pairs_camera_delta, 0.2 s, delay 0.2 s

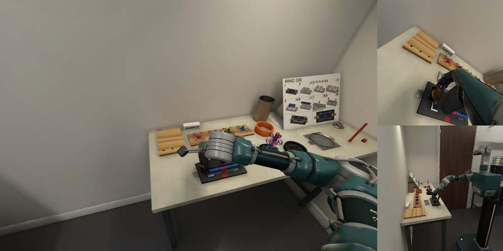R 62 153 580, 1 80 60, -9 -60 80, 22, tips 14 28 124, 24 66 125, 6 65 125, -10 41 57, -21 41 51. Base. Head -11 38. Camera 552, 0 -79 -62

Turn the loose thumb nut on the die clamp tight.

position x=-2 y=+0 z=+1 rotation rx=+0.9 ry=+25.8 rz=+19.5 grip=+3 thumb thumb_x=+1 thumb_y=-2 thumb_z=+0 index index_x=+0 index_y=+2 index_z=+0 middle middle_x=+0 middle_y=+3 middle_z=+0 ring ring_x=+1 ring_y=-1 ring_z=+0 little little_x=+1 little_y=-1 little_z=+1 | base forward=+0 left=+0 turn_left=+0.0 | head pan=+0.1 tilt=+0.0
